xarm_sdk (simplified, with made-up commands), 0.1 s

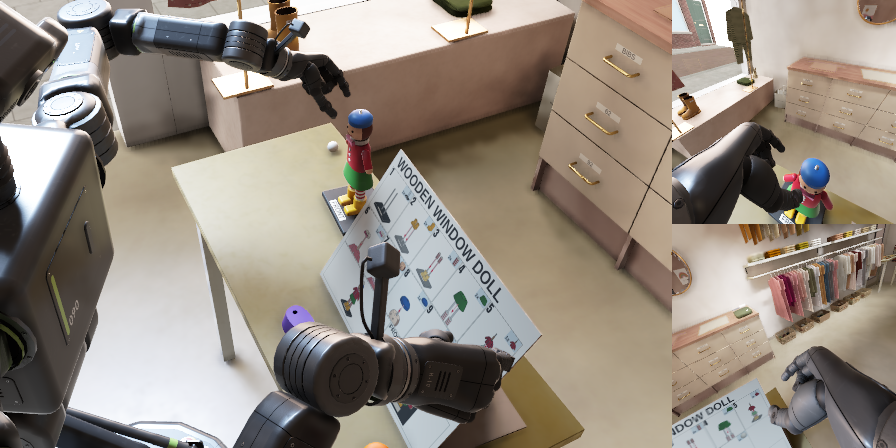R 570 -129 376, 28 71 -65, 93 -37 0, 24, tips 15 20 124, 15 74 125, 6 43 74, -10 40 66, -21 39 60. L 416 521 260, 59 -21 -78, -34 -94 0, 39, tips 15 -9 125, 15 -84 125, 6 -44 74, -10 -40 66, -21 -39 59. Base. Camera 424 -565 982, -1 72 -70, 100 2 1
right.set_servo_cartesian([569.9, -129.5, 376.2, 179.9, -49.5, 68.2])
right.set_gripper_position(216)
right.move_thumb(15.1, 19.5, 124.2)
right.move_index(15.1, 74.4, 125.4)
right.move_middle(6.4, 43.5, 73.8)
right.move_ring(-9.6, 40.2, 65.8)
right.move_little(-21.0, 39.5, 59.8)
left.set_servo_cartesian([416.3, 520.6, 260.0, 179.9, -38.8, -19.8])
left.set_gripper_position(348)
left.move_thumb(15.0, -9.5, 124.7)
left.move_index(14.9, -83.7, 125.4)
left.move_middle(6.3, -43.8, 73.7)
left.move_ring(-9.8, -40.3, 65.6)
left.move_little(-21.2, -39.0, 59.4)
base.move(0.0, 0.0, 0.0)

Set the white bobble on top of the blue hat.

right.set_servo_cartesian([569.7, -129.3, 376.1, 180.0, -49.5, 68.1])
right.set_gripper_position(217)
right.move_thumb(15.2, 19.5, 124.2)
right.move_index(15.1, 74.3, 125.3)
right.move_middle(6.4, 43.6, 73.9)
right.move_little(-20.8, 39.5, 59.9)
left.set_servo_cartesian([390.0, 556.8, 236.8, 180.2, -32.6, -25.5])
left.set_gripper_position(347)
left.move_thumb(14.9, -9.8, 124.7)
left.move_index(15.0, -84.4, 125.4)
left.move_middle(6.3, -43.9, 73.8)
left.move_ring(-10.0, -40.3, 65.5)
left.move_little(-21.5, -39.4, 58.9)
